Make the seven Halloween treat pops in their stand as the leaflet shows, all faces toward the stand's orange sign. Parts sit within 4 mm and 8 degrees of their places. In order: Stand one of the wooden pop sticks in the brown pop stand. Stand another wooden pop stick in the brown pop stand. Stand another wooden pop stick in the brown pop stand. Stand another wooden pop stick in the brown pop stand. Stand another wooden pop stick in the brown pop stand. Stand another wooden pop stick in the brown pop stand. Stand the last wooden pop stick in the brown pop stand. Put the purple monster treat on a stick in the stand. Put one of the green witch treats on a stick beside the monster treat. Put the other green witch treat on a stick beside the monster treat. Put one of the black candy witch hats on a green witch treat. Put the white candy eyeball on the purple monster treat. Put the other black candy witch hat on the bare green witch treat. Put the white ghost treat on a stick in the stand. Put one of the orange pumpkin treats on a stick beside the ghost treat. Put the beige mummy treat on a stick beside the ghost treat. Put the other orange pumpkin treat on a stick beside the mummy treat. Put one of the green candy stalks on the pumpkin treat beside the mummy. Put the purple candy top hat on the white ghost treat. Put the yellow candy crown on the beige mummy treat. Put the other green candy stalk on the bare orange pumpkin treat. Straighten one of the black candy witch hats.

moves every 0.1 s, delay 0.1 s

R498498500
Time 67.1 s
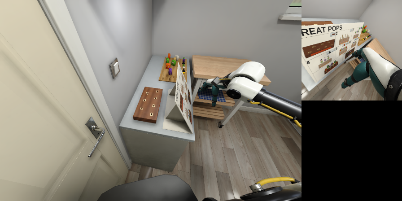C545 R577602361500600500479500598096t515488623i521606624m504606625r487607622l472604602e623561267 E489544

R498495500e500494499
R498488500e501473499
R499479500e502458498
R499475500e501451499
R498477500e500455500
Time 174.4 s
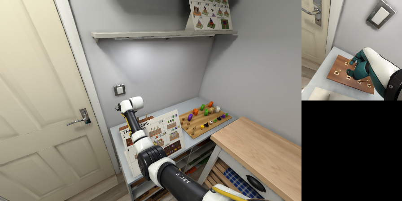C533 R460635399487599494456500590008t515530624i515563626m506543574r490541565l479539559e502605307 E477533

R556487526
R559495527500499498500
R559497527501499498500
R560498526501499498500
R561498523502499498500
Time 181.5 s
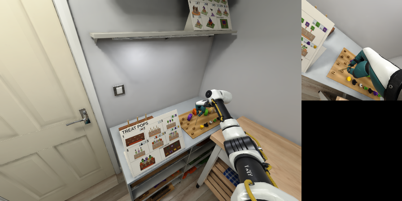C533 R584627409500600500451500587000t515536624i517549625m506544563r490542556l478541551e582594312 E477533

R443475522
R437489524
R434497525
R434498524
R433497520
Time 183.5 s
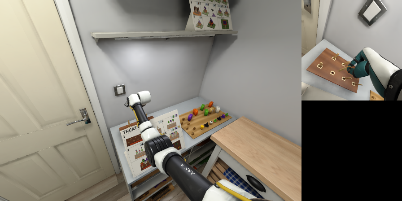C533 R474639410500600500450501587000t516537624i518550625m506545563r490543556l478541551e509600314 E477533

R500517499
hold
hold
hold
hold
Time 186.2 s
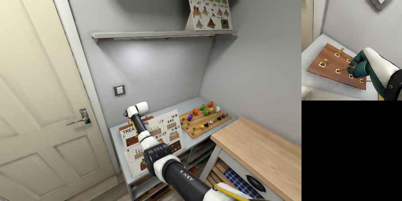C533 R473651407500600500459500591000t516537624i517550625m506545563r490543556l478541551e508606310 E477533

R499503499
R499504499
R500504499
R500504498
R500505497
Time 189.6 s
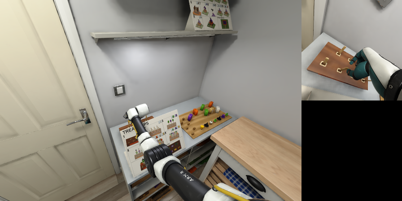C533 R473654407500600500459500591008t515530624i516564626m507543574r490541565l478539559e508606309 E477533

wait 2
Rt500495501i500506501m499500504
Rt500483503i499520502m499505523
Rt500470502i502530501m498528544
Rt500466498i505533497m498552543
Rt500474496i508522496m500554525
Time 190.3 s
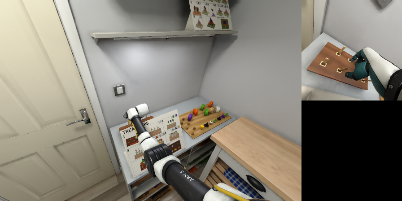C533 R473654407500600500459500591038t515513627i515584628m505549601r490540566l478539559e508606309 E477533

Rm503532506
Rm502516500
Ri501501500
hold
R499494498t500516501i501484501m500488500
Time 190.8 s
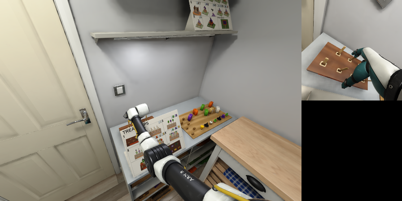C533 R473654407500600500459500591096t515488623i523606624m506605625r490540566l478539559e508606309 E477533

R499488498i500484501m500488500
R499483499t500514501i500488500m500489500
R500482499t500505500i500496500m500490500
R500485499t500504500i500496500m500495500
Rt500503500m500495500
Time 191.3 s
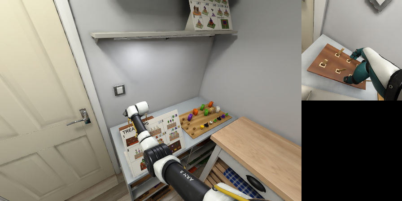C533 R473649407500600500459500591070t515505625i524589625m506591625r490540566l478539559e507606309 E477533

Rt500504500m500499500
Rt500508500i500497500m500496499r500500497l501500498
Rt500502500i500498500m500499500r499500500l501500500
Rt500498500i501500500r500500501l500500501
Ri500501500 B501496501
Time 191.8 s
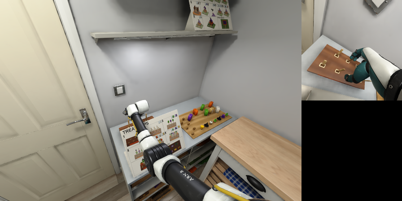C533 R473648407500600500459500591058t515512624i523585625m506585625r490540564l479539558e507606310 E477533

B502489502
B503481503
R503499500 B504473504
B506466505
B507459507
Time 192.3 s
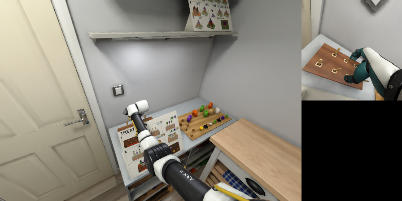C533 R474647408500600501459500591063t515508624i524585625m506586625r490540566l478539560e509606311 E477533

B508453508
B509449508
B509444509
B510441509
B511438510
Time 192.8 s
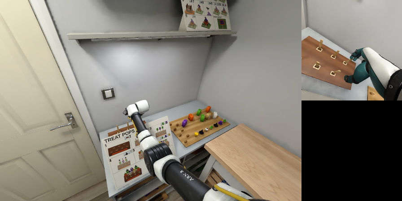C533 R473648407500600500459500591063t515508624i524585625m506586625r490540566l478539560e508606310 E477533

B511438510
B510437510
B510439510
B510441510
B510443509
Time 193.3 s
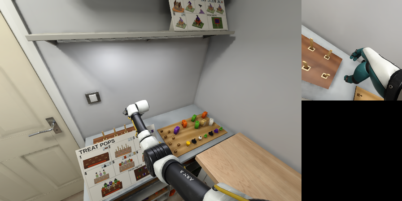C533 R473648407500600500459500591063t515508624i523585625m506586625r490540566l478539560e507606309 E477533

B509447508
B508453508
B507458507
B506464506
B505471504
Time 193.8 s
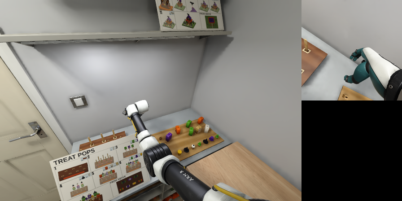C533 R472648406500600500459500591063t515508624i523585625m506586625r490540566l478539560e506606309 E477533

B504479503
B502487502
hold
hold
hold
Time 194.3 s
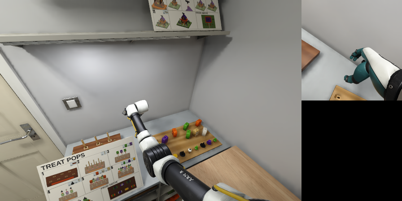C533 R472648406500600500459500591063t515508624i523585625m506586625r490540566l478539560e506606308 E477533

hold
hold
hold
hold
hold
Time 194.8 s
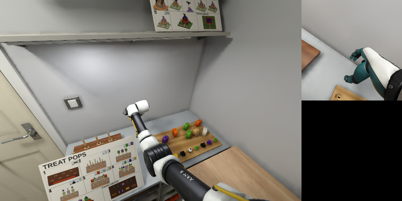C533 R473648407500600500459500591063t515508624i523585625m506586625r490540566l478539560e507606309 E477533

hold
hold
hold
R508503496498505499500
R517507494496510497500
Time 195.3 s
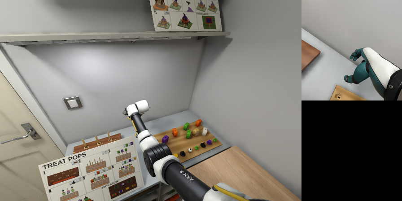C533 R473648407500600500459500591063t515508624i523585625m506586625r490540566l478539560e507606309 E477533

R528513491494516496500
R534515489493520495500
R539517487492524494500
R540517486493526493500
R541515485495527492500
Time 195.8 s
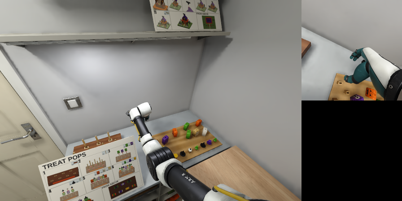C533 R487654403505599490486511598063t515508624i523585625m506586625r490540566l478539560e511610308 E477533

R541513485496527491500
R541510485498527491500
R541508484499527491500
R540506484501527491500
R538504485502526490500
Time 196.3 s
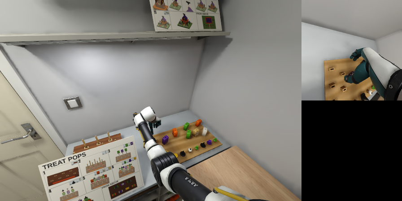C533 R508661396511597480534515593063t515508624i523585625m506586625r490540566l478539560e515615305 E477533

R535502485503524490500
R531500486504521491500
R525499488504517492500
R518499492503513494500
R510499495
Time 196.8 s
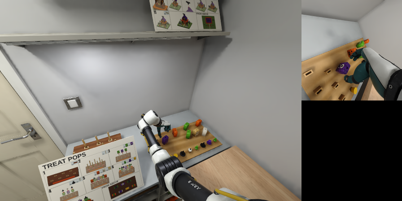C533 R524663390518596480568503573063t515508624i523585625m506586625r490540566l478539560e519618303 E477533

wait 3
R499498498500500500500
hold
hold
R499498499
hold
hold
R500508498
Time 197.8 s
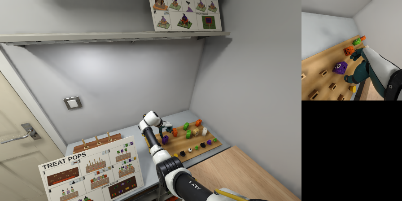C533 R527663389519596480572500569063t515508624i523585625m506586625r490540566l478539560e520619303 E477533

R501519497
R501526496
R500525497
R499521498
R499516499
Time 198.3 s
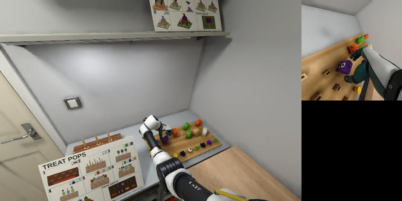C533 R527672388519596480572500569063t515508624i523585625m506586625r490540566l478539560e520619302 E477533

R499508499
hold
R500499499
hold
hold
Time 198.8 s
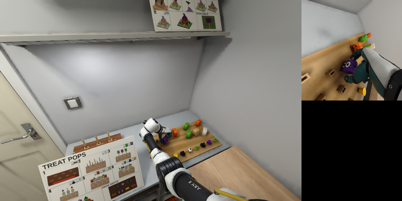C533 R527677388519596480572500569063t515508624i523585625m506586625r490540566l478539560e519619303 E477533

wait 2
Rt500505500i500495500m500495500
hold
Ri500495500m500495500
Rt500504500i500495500m500495500
Rt500504500i500495500m500495500
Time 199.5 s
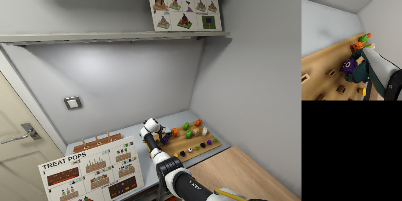C533 R527677388519596480572500569053t515512624i523581625m506581625r490540566l478539560e520619303 E477533

Rt500504500i500495500m500495500
Rt500504500i500495500m500495500
Rt500499500i500501500m500495500
Rt500503500i500499500m500499500
Rt501508499i500497500m500498499r500500498l501500498
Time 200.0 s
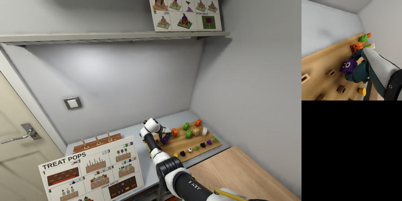C533 R527677388519596480572500569046t515514625i524576625m506575626r490540566l478539560e520619303 E477533

Rt501513498i500494499m500496498r500500497
Rr500500497l501500497
Rt501512498i499493499m500493498r500500497
Rr500500497l501500497
Rr500500497
Rm500494499r500500497l500500498
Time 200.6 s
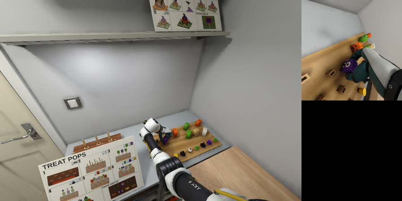C533 R527677388519596480572500569042t515517624i524574625m506574625r490540562l479539556e520619303 E477533

Rt500512498r500500497l500500498
R499496498
R499484498r500501498l500501498
R499470499500499500500
R496454501500495500500
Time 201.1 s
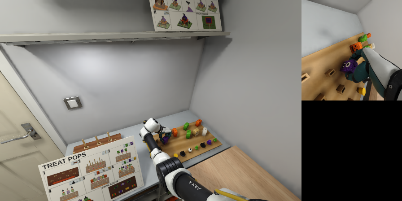C533 R527674388519596480572500569042t515518624i523574625m506574625r491540558l479540552e520619302 E477533

R493448502500490500500r499501499l500501499
R486456503500482500500
R482470504500475499500
R480483505500472499500r500502499l500501499
R480487506500471500500
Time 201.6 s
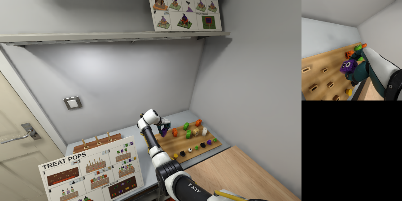C533 R523656390523596485555500584041t515518624i523574625m506574625r490541557l478541551e519621300 E477533

R479490505500471500500
R480490505501471500500
R480490505501472500500
R481490505500472500500
R480490505500471500500
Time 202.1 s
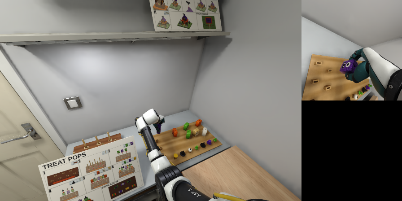C533 R513651394528596498509500600041t515518624i523574625m506574625r490543556l478542551e519624296 E477533

R480489506500471501500
R481489506500471501500
R481489506500471500500
R481490505501471500500
R480490505501471500500
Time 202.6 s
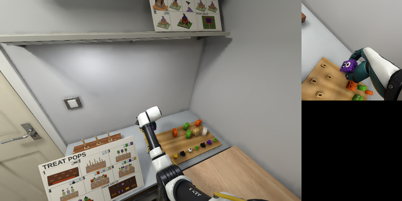C533 R504647397526596511461500592041t515518624i523574625m506574625r490543556l478542551e520623297 E477533

R481490505500471501500
R481489506500472501500
R482490506500472500500
R482490506500471500500
R481490505500471500500
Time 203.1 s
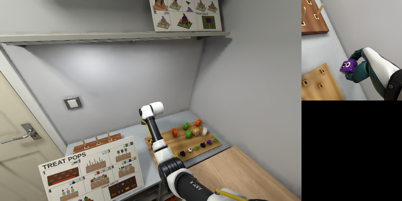C533 R494643401518596522422500562041t515518624i523574625m506574625r490543556l478542551e522619304 E477533

R481490505500471501500
R483490505500474500500
R485490505500476500500
R487492503500481500500
R491494502500486501500
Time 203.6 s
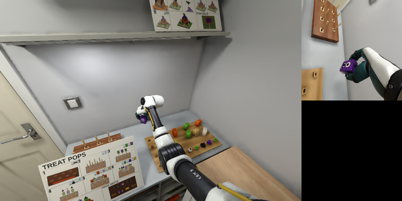C533 R485640404506596527402500521041t515518624i523574625m506574625r490543556l478542551e521608313 E477533

R495496500500492501500
hold
hold
hold
B500500504
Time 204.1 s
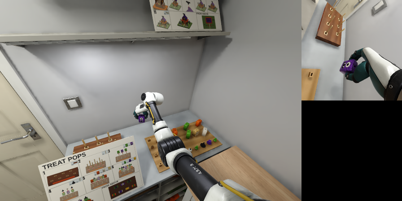C533 R482638405501596528400499507041t515518624i523574625m506574625r490543556l478542551e521604317 E477533

B500500514
B500500529
B500500544
B500500556
B500500565
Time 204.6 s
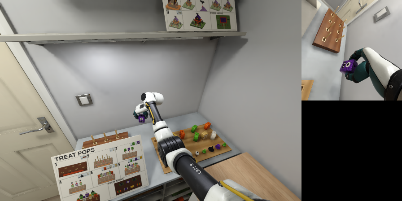C533 R482638405501596528400499507041t515518624i523574625m506574625r490543556l478542551e523604316 E477533

B500500570
B500500572
B500500569
B500500564
B500500555
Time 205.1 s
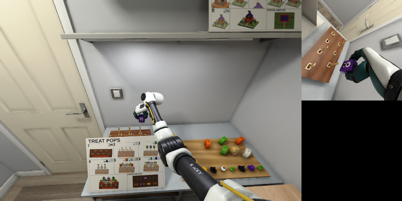C533 R482638405502596528400500507041t515518624i523574625m506574625r490543556l478542551e523604316 E477533

B500500543
B500500527
B500500512
hold
hold
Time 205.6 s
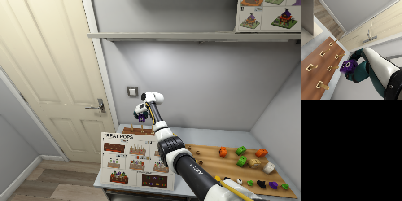C533 R483638405502596528400500507041t515518624i523574625m506574625r490543556l478542551e521604317 E477533

hold
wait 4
R500498498
hold
hold
R499507498
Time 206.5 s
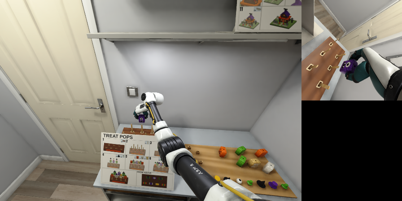C533 R482638405502596528400499507041t515518624i523574625m506574625r490543556l478542551e521604317 E477533

R498515498
R498519497
R499515498500499500500
R499509498
hold
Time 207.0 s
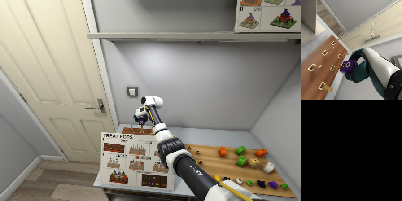C533 R482646405501596527400500507041t515518624i523574625m506574625r490543556l478542551e521605316 E477533

hold
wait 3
R500500499
R499502499
R499503499
R499504498
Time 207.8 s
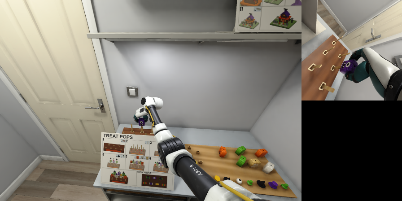C533 R482647405501596527400499507041t515518624i523574625m506574625r490543556l478542551e521605316 E477533

R500504498
R500504498
R500503499
R500504499
R499504499
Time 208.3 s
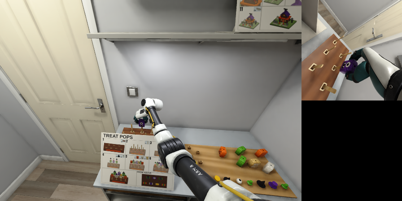C533 R482650405501596527400499507041t515518624i523574625m506574625r490543556l478542551e521605316 E477533

R499504498
R499503498
R500503498
R500503499
R500504499
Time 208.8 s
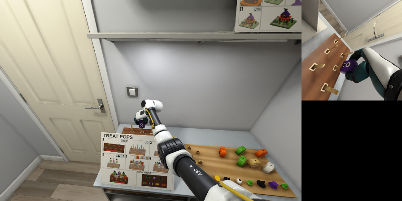C533 R482653405501596527400499507041t515518624i523574625m506574625r490543556l478542551e521605316 E477533

R499504499
R499503498
R499501498
R500500498
hold
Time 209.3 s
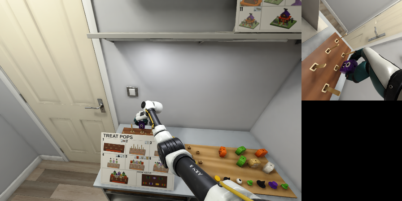C533 R482655405501596527400499507041t515518624i523574625m506574625r490543556l478542551e521605316 E477533

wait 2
Rt500505499i500497499m500497499
Rt500499500i500499500m500499500
Rt500498500i500502500m500502500
Rt500497500i500505500m500505500
Rt500494500i500509500m500510500r500499502l500499501
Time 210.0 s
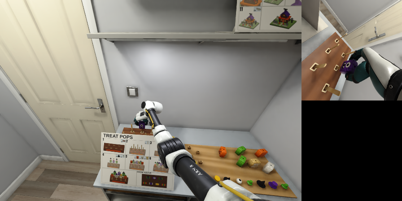C533 R482655405501596527400499507045t515515624i524575625m506575625r490543556l478542551e521605316 E477533

Rt500494500m500508500r500497503l501497503
Rt500497500i500504500m500504500r500498506l500499504
Rr500499504l500499503
R499491498l501499506
R499478498r500500502
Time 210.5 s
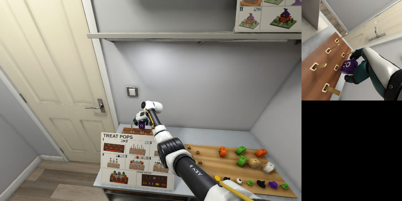C533 R482655405501596527400499507059t514510624i524583625m506584625r490540561l478540554e521605316 E477533

R500462499501501500500
R502448498500502500500r500500502
R510446495499507501500r500500502
R522454491498515502500r500500502
R533473487498523503500r500500502
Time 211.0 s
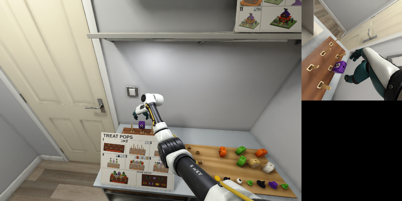C533 R483637405502596528401499510059t515510624i524583625m506584625r490540564l479539559e522605316 E477533

R538491485498526504500
R540503484497528504500
R539507485497528504500
R539507485497528504500
R539507485498528504500
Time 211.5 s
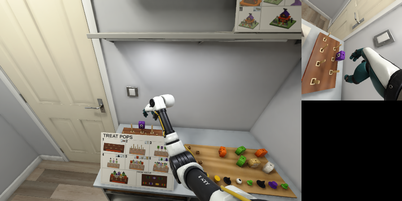C533 R501633399506597522414494551059t515510624i524583625m506584625r490540566l479539559e534618307 E477533

R540507485498529504500
R540507485498529504500
R540507485497528504500
R540507485497528504500
R540507485497528503500
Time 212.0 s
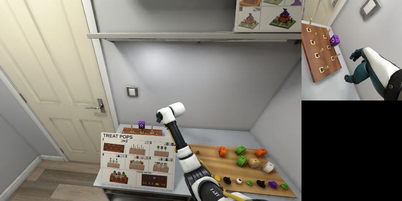C533 R522637392508599514449492586059t515510624i524583625m506584625r490540566l479539559e549626297 E477533

R540507485498528503500
R540507485498528504500
R541507485498528504500
R541507485499528503500
R540507485499529503500
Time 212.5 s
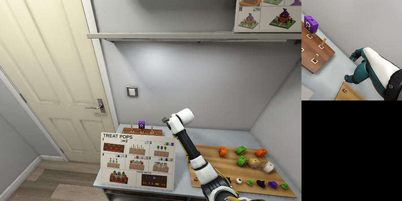C533 R542641385506600507495494600059t515510624i524583625m506584625r490540566l479539559e564628289 E477533

R540507484500529503500
R540507484500529503500
R541507485501528503500
R541507485501528503500
R540507485502528502500
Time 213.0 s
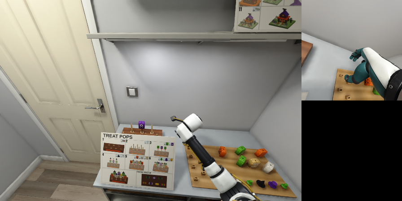C533 R562645378503600504543495590059t515510624i524583625m506584625r490540566l479539559e579624282 E477533

R540508484502529502500
R540508484503529502500
R540507484503528502500
R540507484504528501500
R539506485504528501500
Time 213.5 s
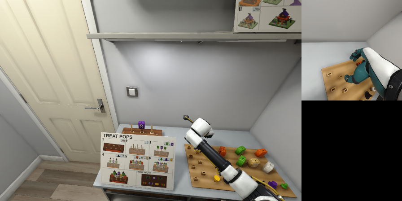C533 R583650371501600508580494559059t515510624i524583625m506584625r490540566l479539559e592616277 E477533

R539507485504528501500
R539507485504528500500
R539507484504529500500
R539507485505529500500
R539507485505528500500
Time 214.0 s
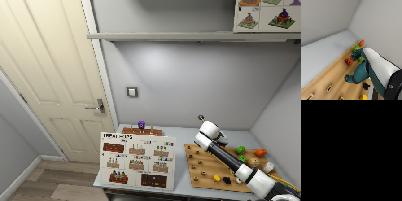C533 R603654364505599514599493515059t515510624i524583625m506584625r490540566l479539559e601607276 E477533

R539507485505528500500
R539507484504528500500
R539506485504528500500
R539506485504528500500
R539506485505529500500
